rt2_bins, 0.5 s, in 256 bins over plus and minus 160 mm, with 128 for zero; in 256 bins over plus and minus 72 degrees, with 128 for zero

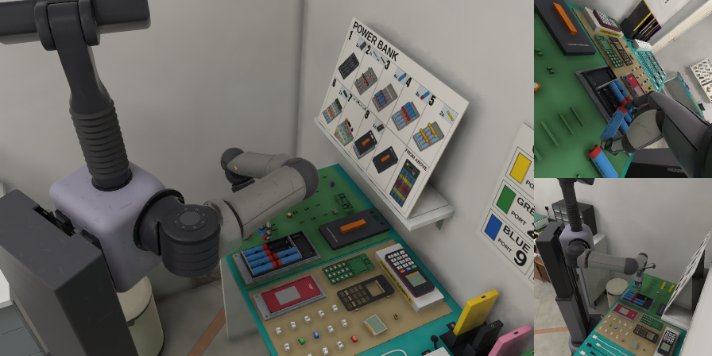R 413 -37 59, 0 1 -100, -30 -95 -1, 39, tips 13 6 105, 13 78 107, 5 37 53, -8 35 48. Base. Camera -285 -596 1052, 59 45 -67, 61 -79 0

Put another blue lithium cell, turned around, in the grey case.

0 129 106 128 128 128 48 177 128 128 128 128 128 128 128 128 128 127 129 127 128 128 128
